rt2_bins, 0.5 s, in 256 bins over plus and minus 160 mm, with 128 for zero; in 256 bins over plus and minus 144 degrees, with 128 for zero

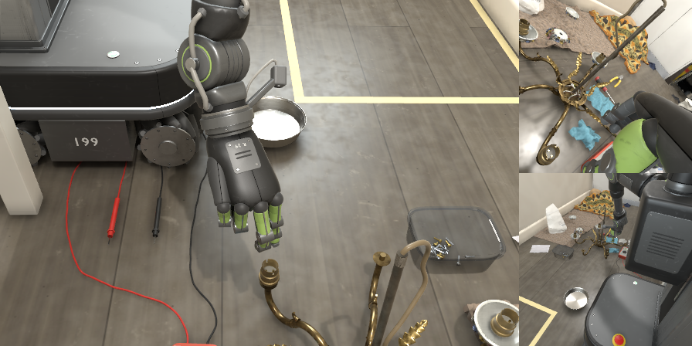R 305 -508 226, 0 1 -100, 35 -94 -1, 52, tips 16 16 113, 26 84 114, 6 84 114, -12 46 64, -26 44 58. Camera 267 -943 756, 6 70 -71, 100 -5 4

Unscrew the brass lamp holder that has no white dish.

0 128 128 113 128 128 128 95 128 128 128 128 128 128 128 128 128 128 128 128 128 128 128
